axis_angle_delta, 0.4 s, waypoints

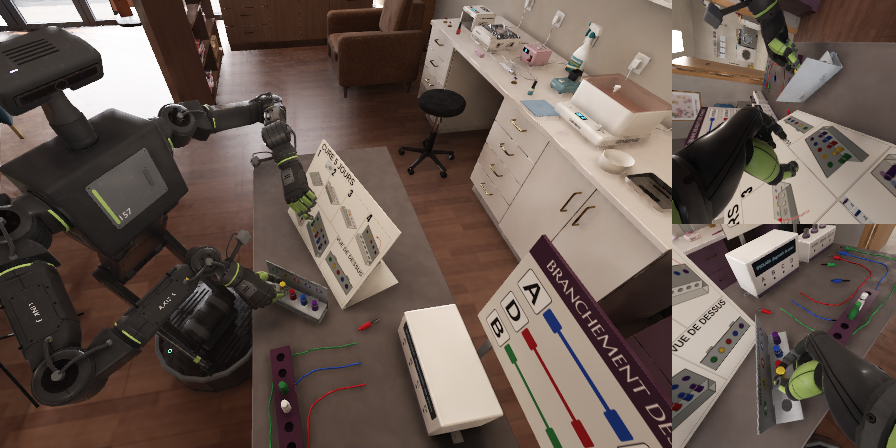R 484 33 92, 11 65 -75, 88 -41 -22, 2, tips 15 35 124, 16 59 125, 7 45 63, -10 42 56, -22 42 51. L 461 242 178, 53 22 -82, -37 93 1, 24, tips 15 -20 124, 15 -74 126, 7 -43 74, -10 -40 66, -21 -39 59. Base. Camera 804 -276 842, -29 58 -76, 89 45 0

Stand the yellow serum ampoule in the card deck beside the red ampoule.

right position: -0.3 0.2 -0.8; rotation: -0.48 -0.88 0.00 7.2; gripper: 0.0; thumb: 0.2 1.2 -0.4; index: 0.2 -1.2 -0.4; middle: 0.0 0.0 0.0; ring: 0.0 0.0 0.0; little: 0.1 -0.1 0.0
left position: 0.0 0.1 0.0; gripper: 2.4; thumb: 0.0 0.0 0.0; index: 0.0 0.0 0.0; middle: 0.0 0.0 -0.1; ring: 0.0 0.0 0.0; little: 0.0 0.0 0.0
base: 0.0 0.0 0.0
